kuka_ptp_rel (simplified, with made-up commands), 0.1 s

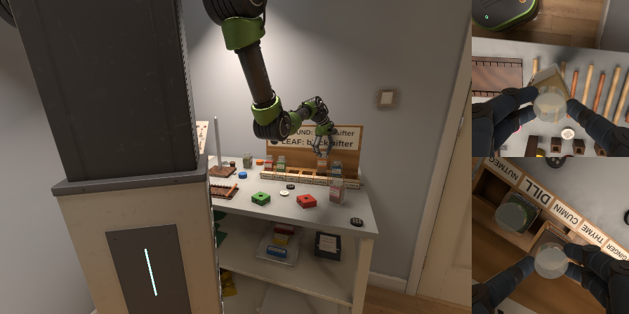R joints 46 19 81 -22 -68 -146, 442 -652 146, -2 1 -100, -21 98 1, 28, tips 0 -24 145, 12 22 147, -12 21 147. L joints -16 9 102 -39 -98 -113, 531 164 185, 0 0 -100, 48 88 0, 28, tips 0 24 146, 12 -21 147, -12 -21 147. Torso joints 764. Base. Camera -518 -151 478, 95 -8 -31, -10 -99 -6

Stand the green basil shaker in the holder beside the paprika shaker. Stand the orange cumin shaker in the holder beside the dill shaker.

R: PTP_REL {A1 -0.12, A2 -0.36, A3 0.54, A4 -0.30, A5 -0.47, A6 0.50}
R: GRIP(13.3)
L: GRIP(13.2)
